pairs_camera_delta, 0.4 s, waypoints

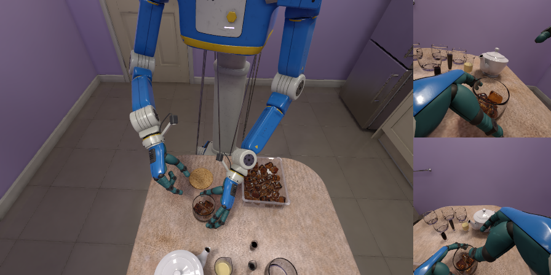R -72 135 619, 68 62 39, -28 71 -65, 30, tips 15 16 125, 15 78 126, 6 43 74. L -2 251 720, -77 55 33, -22 -71 66, 96, tips 15 11 123, 21 -104 124, 4 -104 125. Base. Camera 740, 0 -68 -73

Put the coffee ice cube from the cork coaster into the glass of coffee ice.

R: position x=+0 y=+0 z=+0 grip=+1 thumb thumb_x=+0 thumb_y=+0 thumb_z=+0 index index_x=+0 index_y=+0 index_z=+0 middle middle_x=+0 middle_y=+0 middle_z=+0 | L: position x=+54 y=-43 z=-27 rotation rx=+0.1 ry=+0.0 rz=+0.0 thumb thumb_x=+0 thumb_y=+0 thumb_z=+0 index index_x=+0 index_y=+0 index_z=+0 middle middle_x=+0 middle_y=+0 middle_z=+0
